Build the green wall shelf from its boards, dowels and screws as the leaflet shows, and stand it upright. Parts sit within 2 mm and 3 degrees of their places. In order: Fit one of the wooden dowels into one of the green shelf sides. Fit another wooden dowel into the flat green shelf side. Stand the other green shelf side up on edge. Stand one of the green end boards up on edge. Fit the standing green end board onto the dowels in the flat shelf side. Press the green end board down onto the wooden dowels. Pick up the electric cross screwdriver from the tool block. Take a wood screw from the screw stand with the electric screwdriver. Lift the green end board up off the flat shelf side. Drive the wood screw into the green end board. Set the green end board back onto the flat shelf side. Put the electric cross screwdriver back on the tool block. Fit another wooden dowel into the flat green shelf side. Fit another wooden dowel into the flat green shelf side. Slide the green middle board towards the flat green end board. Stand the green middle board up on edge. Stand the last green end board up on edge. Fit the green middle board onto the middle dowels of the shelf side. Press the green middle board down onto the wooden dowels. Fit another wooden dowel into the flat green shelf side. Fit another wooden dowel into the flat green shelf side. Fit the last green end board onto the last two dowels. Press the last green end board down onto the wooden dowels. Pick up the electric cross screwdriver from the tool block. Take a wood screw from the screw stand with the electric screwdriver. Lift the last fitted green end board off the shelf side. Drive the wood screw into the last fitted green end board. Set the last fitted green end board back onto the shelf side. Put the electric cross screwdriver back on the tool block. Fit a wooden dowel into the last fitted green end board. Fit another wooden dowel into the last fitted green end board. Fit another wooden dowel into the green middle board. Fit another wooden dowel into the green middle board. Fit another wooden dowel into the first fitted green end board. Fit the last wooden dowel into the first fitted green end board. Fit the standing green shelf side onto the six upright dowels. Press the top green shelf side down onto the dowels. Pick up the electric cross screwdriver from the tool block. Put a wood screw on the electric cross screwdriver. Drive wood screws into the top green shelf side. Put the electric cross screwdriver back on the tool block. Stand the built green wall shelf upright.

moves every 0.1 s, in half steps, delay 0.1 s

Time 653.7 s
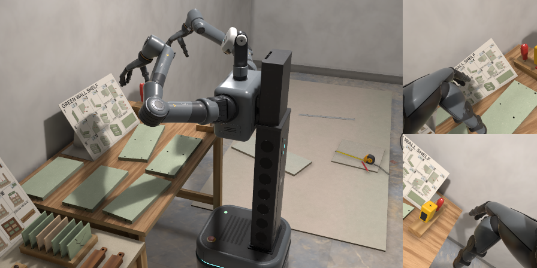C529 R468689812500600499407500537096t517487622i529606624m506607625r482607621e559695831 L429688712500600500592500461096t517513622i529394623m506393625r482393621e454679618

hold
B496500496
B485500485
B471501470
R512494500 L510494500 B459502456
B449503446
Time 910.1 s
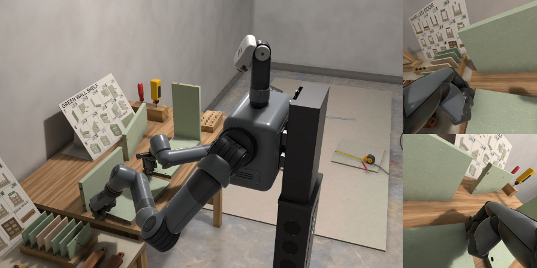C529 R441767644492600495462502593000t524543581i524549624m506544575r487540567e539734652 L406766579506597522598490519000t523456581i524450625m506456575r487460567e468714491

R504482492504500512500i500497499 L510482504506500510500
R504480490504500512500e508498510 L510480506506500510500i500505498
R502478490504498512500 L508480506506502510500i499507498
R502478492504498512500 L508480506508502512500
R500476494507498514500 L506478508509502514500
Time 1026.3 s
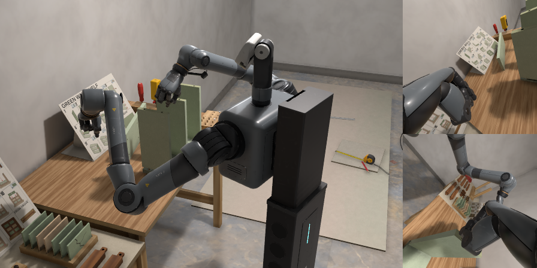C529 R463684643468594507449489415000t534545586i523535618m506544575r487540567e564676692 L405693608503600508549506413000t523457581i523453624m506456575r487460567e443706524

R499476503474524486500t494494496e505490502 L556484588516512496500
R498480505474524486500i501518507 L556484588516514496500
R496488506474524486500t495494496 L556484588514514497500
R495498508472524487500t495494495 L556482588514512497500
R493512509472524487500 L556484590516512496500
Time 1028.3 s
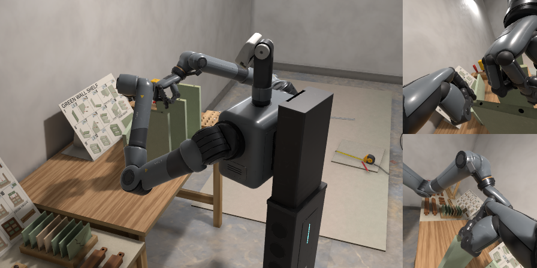C529 R461689645486593466414472457000t535543585i522535618m506544575r487540567e570682692 L438687654514593533526529408000t523457581i523453624m506456575r487460567e445710549

R499522498 L502524499
R499522498t496495495 L501522502e512516498
R499526498i502520508 L501524502500500500500
R497534499i502521508 L501532504
R497540497t496496497i502521508 L500538506
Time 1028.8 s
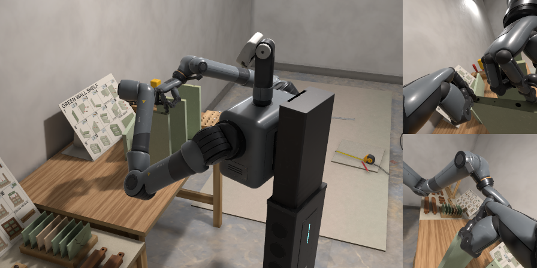C529 R462692645485593467414471457000t535541583i523537619m506544575r487540567e571684692 L438691654513593535526531408000t523457581i523453624m506456575r487460567e447713548

R494544496i502521508 L499542509
R494542496t496496497i502522508
Rt498497498 L498536507
Ri502520507
Ri502521507 Li500499500
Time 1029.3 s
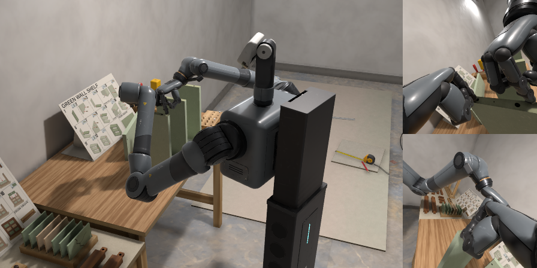C529 R462693646484593467415470457000t531540581i523539620m506544575r487540567e571684692 L438692654513592536526532409000t523457581i523453624m506456575r487460567e448714547

R492540495t499497498 L499536509
R492544495i502521506 L499540509
R490546495i502520505 L497544510i500498501
R487546498i502521505 L491546512
R483544500500498494500i502521505 L490546512
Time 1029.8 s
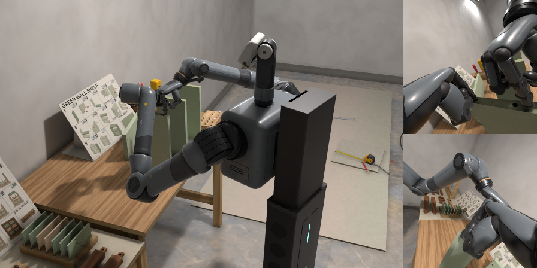C529 R462694645483593467415469457000t531541581i523547624m506544575r487540567e571685692 L439692654513592536526532409000t523457581i524452624m506456575r487460567e448714547

R490544497t499498498i502520504 L495544510i500501500
R499544496t498500498i501517503 L503544508
R494526502t498501498i501510502 L498544507
R494502506t498501498i500501500 L495544508i500504498
R494500506t498501498i499490498 Li500505498
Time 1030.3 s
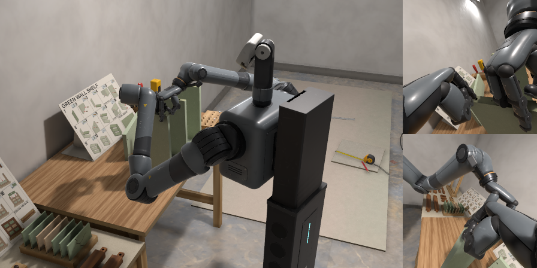C529 R462699644486593467415472456000t529541581i525563628m506544575r487541567e571687691 L439692654513592537526533409000t523456581i524450625m506456575r487460567e448715547

Rt498502499i499486497 L495544508i500504498
R492504507t498502499i499489497 Li499509496
Rt497502499i499490497 Li499510496
Ri499491497 L496542506i499507498
R496494508i499490497 L496532506
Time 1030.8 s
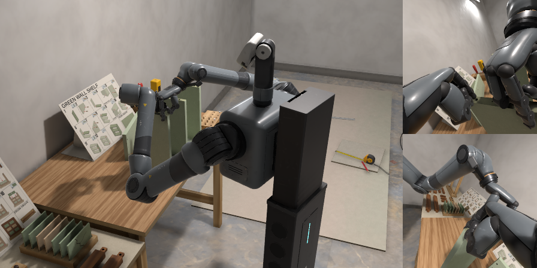C529 R461698643486593467415472456000t525543581i524553626m506544575r487541567e571687691 L439692655513592537526533409000t523456581i524450625m506456575r487460567e448714547

R498482507t498501500i499489496 L497518503i499507497
R498472505t499501500i499489496 L497506503i499507497
R500470506e499480504 L498492501i499508497
R504468505 L499480498
R504472501i499493497 L504472499i500502500
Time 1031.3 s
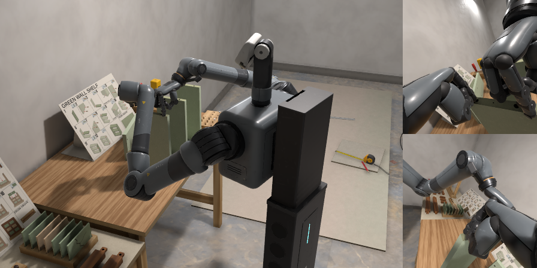C529 R461692644486593467414472457000t524544581i523546623m506544575r487541567e570683692 L439690655514593533526529408000t523456581i523456623m506456575r487460567e447712549

R503482497i500499500 L504482499i500498501
Ri500501500 L499494498
R497500499
Ri500501501
Ri500501501
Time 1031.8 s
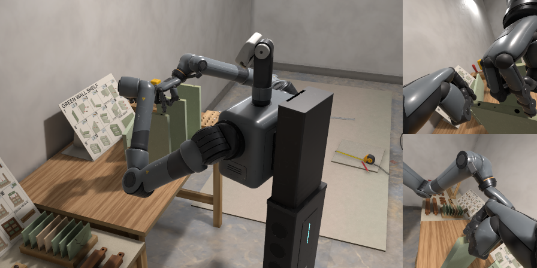C529 R461690644486593467414472457000t523543581i523547624m506544575r487541567e570682692 L439688655514593533526529408000t523457581i523453624m506456575r487460567e446711549

hold
hold
Ri500499500
L503502501
hold
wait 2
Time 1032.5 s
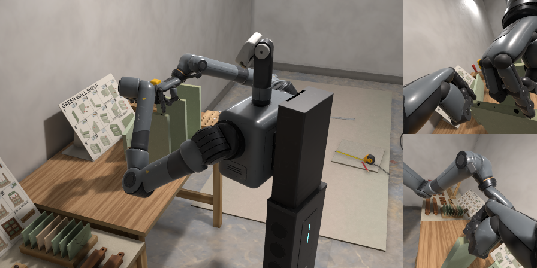C529 R461690643486593466414472457000t524544581i524547624m506544575r487541567e570682692 L439688655514593533526529408000t523457581i523453624m506456575r487460567e446711549

R501508508 L496508499
R499514515 L493516498
R498518511 L496520499
R499522503 L498520501
R499522498 L501520502
R501520496 L503518501
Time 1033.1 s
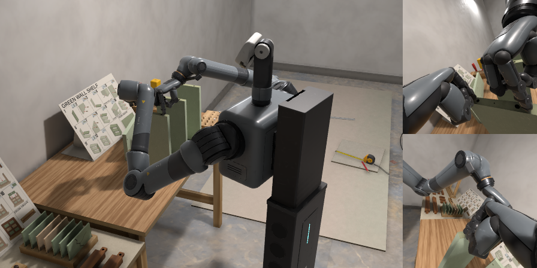C529 R461693646486593466414471457000t524544581i523547624m506544575r487541567e571684692 L438692655514593533526529408000t523457581i523453624m506456575r487460567e447713548

R501528496 L503524503
R499536496 L502530506
L500532506
R497536499i500501500
hold
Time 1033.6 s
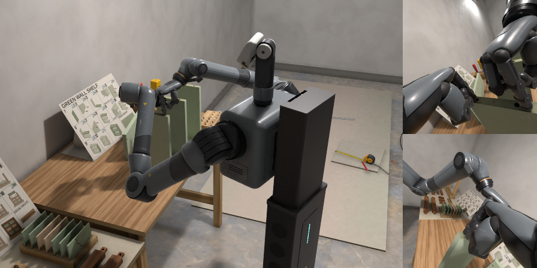C529 R461694645484593467415470457000t524544581i523545623m506544575r487541567e571685692 L439692654513593536526531409000t523457581i524453624m506456575r487460567e448714547

Ri500502501
Ri500503501
R496538499 L499536509
R492540501i500503501 L497540510
R495540498 L495544510
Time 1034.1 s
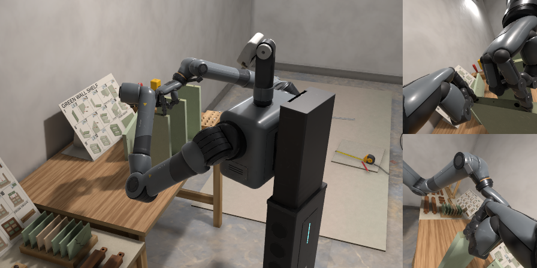C529 R462694645484593467415470457000t523543581i523545623m506544575r487541567e571685692 L439692654513592536526532409000t523457581i523453624m506456575r487460567e448714547

R501540496 L493546511
R499540496i500503501 L500546511
R495540498i500503501 L505546507
R492540496i500504501 L501546508
L498546511
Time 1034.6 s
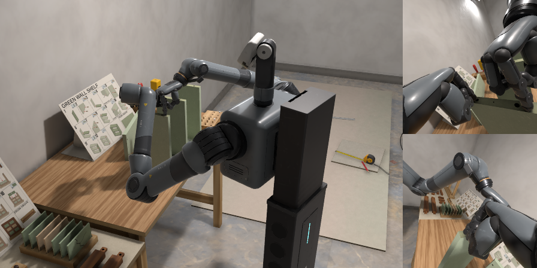C529 R462694645483593467415469457000t523543581i523546623m506544575r487541567e571685692 L439692654512592537526533409000t523457581i524452624m506456575r487460567e448714546

hold
hold
hold
R489540500 L493540511
R487542500 L491536512
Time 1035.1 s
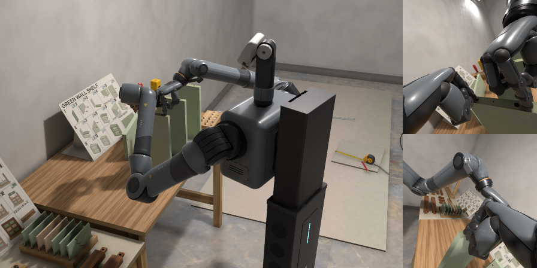C529 R461694645484593467415470457000t523543581i523546623m506544575r487541567e571685692 L439693654513592536526532409000t523457581i523453624m506456575r487460567e448714547

R495542498 L499536509
R502542495 L506536504
Ri500506502 L503536508
R495540498 L499536509
Ri501506502 L497536510i500501499
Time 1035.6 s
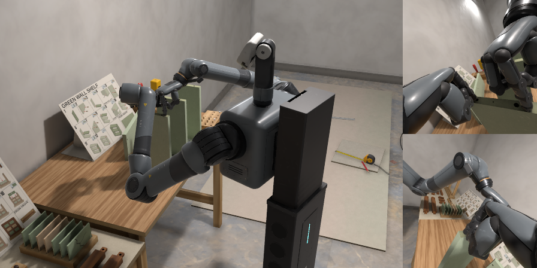C529 R462694645483593467415469457000t523543581i523547624m506544575r487541567e572685692 L439693654513592536526532409000t523457581i524453624m506456575r487460567e448714547

R492542496
hold
Li500499500
Ri501507502
R491540499 L495540510
R489540500 L494544513
R495540498i501508502 L499544509
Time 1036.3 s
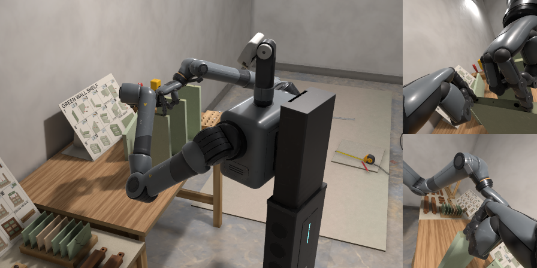C529 R462694645484593467415470457000t523543581i523546623m506544575r487541567e571685692 L439693655513592536526532409000t523457581i523454623m506456575r487460567e448714547

R501540496 L505544507
R494540496 L499544509i500498500
R489540498i501508502 L494544513i500497501
R494540496 L499544509
R500540494 L505544507i500496501
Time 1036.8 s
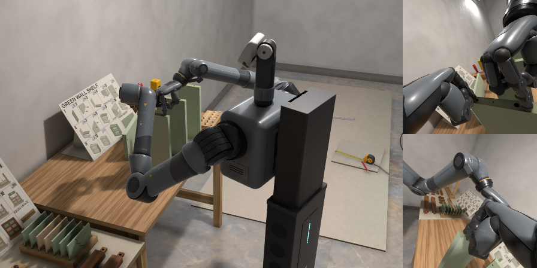C529 R462694645483593467415470457000t523543581i523547624m506544575r487541567e571685692 L439693654513592536526532409000t523457581i523453624m506456575r487460567e448714547

R498540494 Li500496501
R493538498i501508502 L500544511i500496501
L498544511
Li500496501
Li500495501
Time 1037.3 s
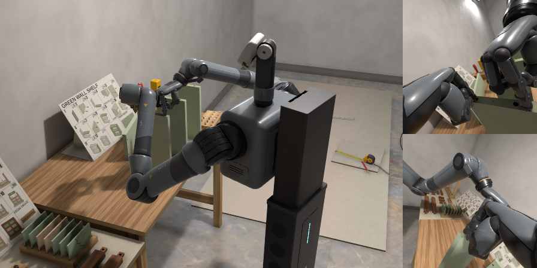C529 R462694645484593467415470457000t523543581i524548624m506544575r487541567e571685692 L439693654513592536526532409000t523457581i524452624m506456575r487460567e448714546

hold
R493540498 L498542511
R489540500 L494540513i500494501
R487542500i501509502 L492540514
R493542498 L500538511i501493502
R501542496i501510502 L505538507
R495542498i501510503 L499538509
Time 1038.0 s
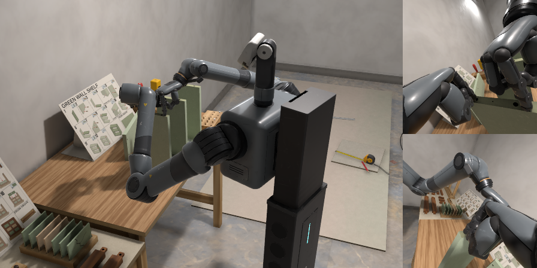C529 R462694645483593467415469457000t523543581i524548624m506544575r487541567e572685692 L439693654513592536526532409000t523457581i524451624m506456575r487460567e448714546

R487542498i501510502 L492538514i501493502
R492542496 L496538512
R499542496i501509502 L503538508
Ri501510502 L501538508
R492542496i501510502 L498538511
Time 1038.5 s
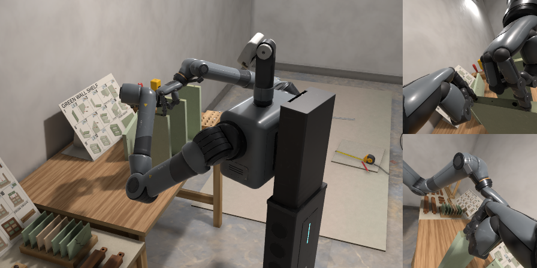C529 R462694645483593467415469457000t524544581i524549624m506544575r487541567e572685692 L439693654513592536526532409000t523457581i524450625m506456575r487460567e448714546

Ri501511502 L496538512
hold
hold
R493526498 L495524510
R494512500i501512503 L495508508
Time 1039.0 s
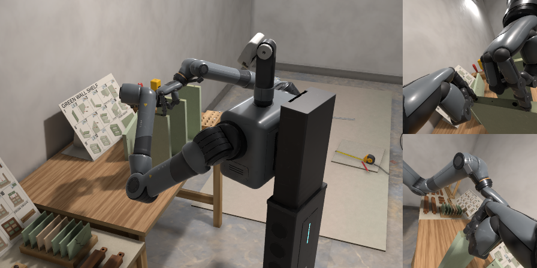C529 R462694645484593467415470457000t524544581i524549624m506544575r487541567e571685692 L439693654513593535526531409000t523456581i524451625m506456575r487460567e448714547

R494494502e497486503 L496492506i500494501
R497478503i501509502 L496474501
R500458500i500501500 L499456496i500499500
R503454497i499494498 L502454495i500503499
R501472497i499493498 L501472497
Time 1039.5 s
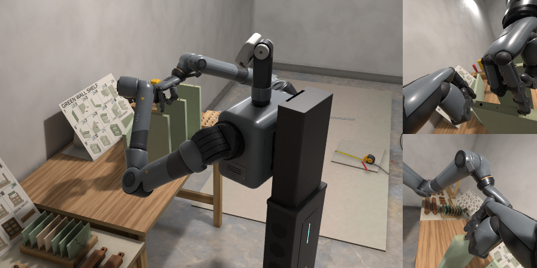C529 R461687645486593466414472457000t524544581i524551625m506544575r487541567e569681692 L438685654514593533526529408000t523456581i524451624m506456575r487460567e445709550

L499492503
R499502503 L499502503i500501500
hold
L501500497
L501486497
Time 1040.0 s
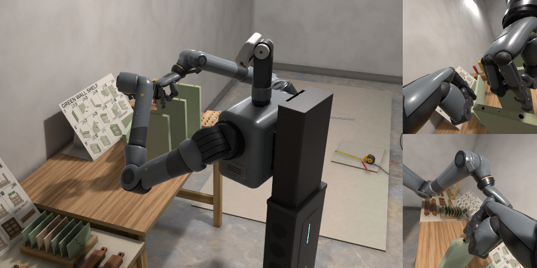C529 R461686646487593466414472457000t524544581i524548624m506544575r487541567e569680692 L438684654514593533526529408000t523456581i523453624m506456575r487460567e444708551

L500468500
L499450503
L501438502
L500432500
L499436498
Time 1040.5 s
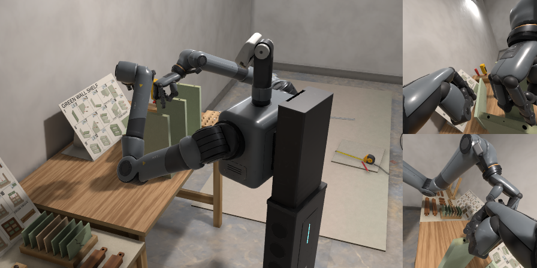C529 R461686646486593467414472457000t524544581i524548624m506544575r487541567e569680692 L438670655514593533526529408000t523456581i523453624m506456575r487460567e441700556

L499448498
L500462500
L500480500
hold
hold
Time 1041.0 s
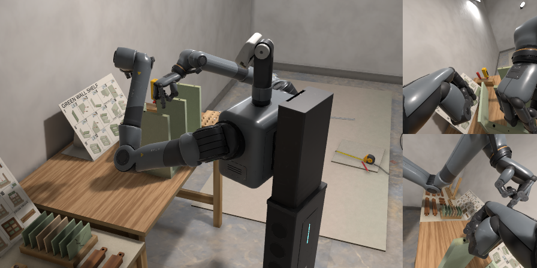C529 R461686646486593467414472457000t524544581i524548624m506544575r487541567e569680692 L438662654514593533526529408000t523456581i523453624m506456575r487460567e439694559

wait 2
R500498500 L500498500
R500488500e500484500 L500486500e503490501
R500472500e502468499 L500472500e503474501
R500458500e502456499 L502458499e502460499
R502450499e500454500 L502450499e498452501
R502444499e498452501 L502444499e497448503
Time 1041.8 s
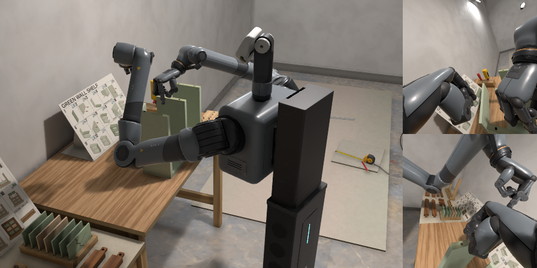C529 R461679646486593466414472457000t524544581i524548624m506544575r487541567e569672692 L438654654514593533526529408000t523456581i523453624m506456575r487460567e439686560

R500450500e498456501 L500452500e499454503
R500458500e500458500 L500458500e500460500
R499462498e500460500 L500462500e502462499
R499460498e500460500 L500460500e502460499
R500458500e500458500 L500458500e499458498
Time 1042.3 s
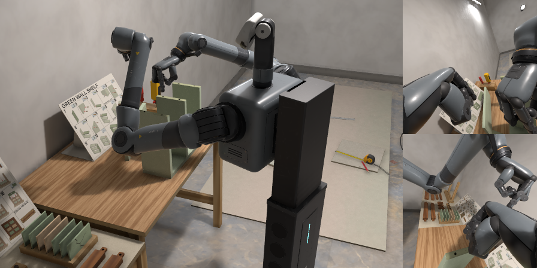C529 R461666646487593467414472457000t524544581i524548624m506544575r487541567e569660692 L438642654514593533526529408000t523456581i523453624m506456575r487460567e439674560

R500458500e500460500 L500458500e500460500
R500460500e502460499 L500460500e500462500
R500470500e504464501 L500468500e502468495
R500482500e504474501 L500482500e502480493
hold
